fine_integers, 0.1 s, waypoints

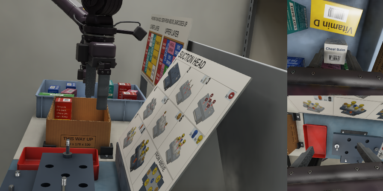R 409 -348 220, 0 0 -100, 0 -100 0, 110. L 524 271 61, 1 1 -100, -20 -98 -1, 53. Base. Camera 227 -1131 409, 34 91 -22, 94 -33 9
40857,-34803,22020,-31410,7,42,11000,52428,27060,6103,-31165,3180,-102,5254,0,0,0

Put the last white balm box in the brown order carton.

40836,-34886,22006,-31414,7,20,11000,52394,27092,13648,-31170,3148,-170,4656,33,-56,0
